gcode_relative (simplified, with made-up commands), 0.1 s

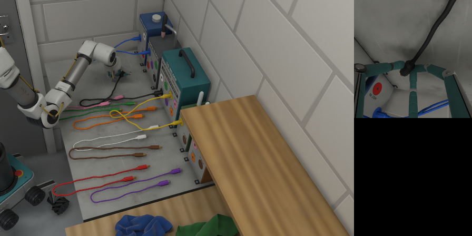R 650 -236 44, 53 16 -83, -28 96 0, 9, tips 0 -24 198, 3 2 200, -3 2 200. Base. Camera -438 -1157 1372, 59 30 -75, 58 -81 13

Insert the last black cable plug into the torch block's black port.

G91 G1 X0.0 Y0.0 Z0.0 A0.0 B0.0 C0.0 S60.3
